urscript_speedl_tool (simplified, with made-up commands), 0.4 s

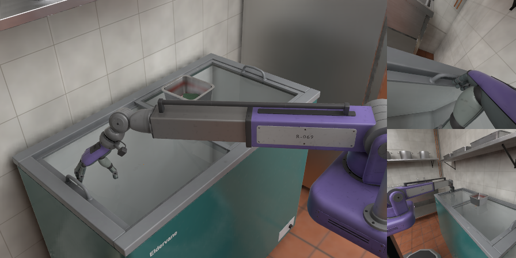R -338 891 979, 1 100 0, -97 1 -22, 93, tips 15 -10 122, 22 104 119, 4 104 123, -13 106 120, -28 102 98. Camera 1779, -2 58 81, 100 3 0

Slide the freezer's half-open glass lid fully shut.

speedl(in_tool([0.008, 0.011, -0.001, 0.00, 0.00, 0.00]), a=5)
rq_move(0)
set_thumb([0.000, 0.000, 0.000])
set_index([-0.002, 0.000, 0.000])
set_middle([0.000, 0.000, 0.000])
set_ring([0.000, 0.000, 0.000])
set_little([0.000, 0.000, 0.000])
